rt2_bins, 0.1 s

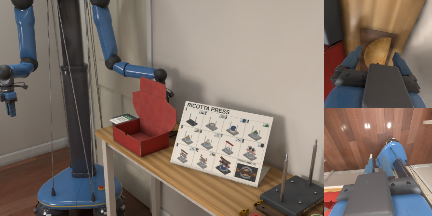R 425 -243 159, 0 1 -100, -77 -64 0, 26. L 265 534 87, -5 -5 -100, -57 82 -1, 94. Base. Camera 2238 450 841, -94 5 -35, 5 100 -1

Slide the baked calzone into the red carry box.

0 128 128 128 128 128 128 186 127 128 124 128 128 129 0 128 128 128
